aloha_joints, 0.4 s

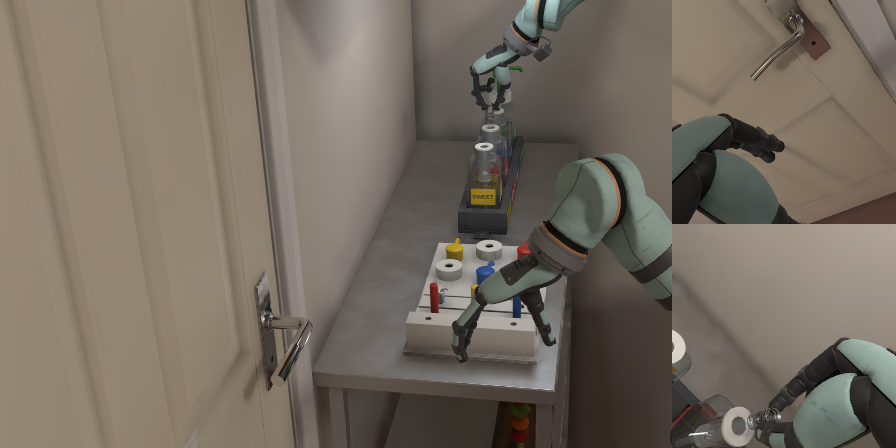R joints 47 110 -68 121 67 -47 77, 392 -480 190, -2 -8 -100, 97 -26 0, 3, tips 13 27 104, 13 49 105, 5 37 58. L joints 27 27 2 114 65 -127 64, 491 291 191, 0 1 -100, -100 -9 0, 81, tips 13 10 103, 18 -89 104, 3 -89 105. Torso joints 339. Base. Camera 649 1265 828, 2 -90 -44, -100 2 -7
[0.479, 0.475, 0.028, 1.996, 1.142, -2.208, 1.122, 1.00, 0.013, 0.010, 0.103, 0.018, -0.089, 0.104, 0.003, -0.089, 0.105, 0.822, 1.925, -1.188, 2.112, 1.176, -0.828, 1.336, 0.04, 0.013, 0.027, 0.104, 0.013, 0.049, 0.105, 0.005, 0.037, 0.058, 0.339, 0.000, 0.000, 0.000]

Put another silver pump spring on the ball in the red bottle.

[0.479, 0.475, 0.028, 1.996, 1.142, -2.208, 1.121, 1.00, 0.013, 0.010, 0.103, 0.018, -0.089, 0.104, 0.003, -0.089, 0.105, 0.784, 1.875, -1.207, 2.095, 1.072, -0.812, 1.405, 0.00, 0.013, 0.031, 0.103, 0.014, 0.045, 0.104, 0.005, 0.037, 0.058, 0.339, 0.000, 0.000, 0.000]
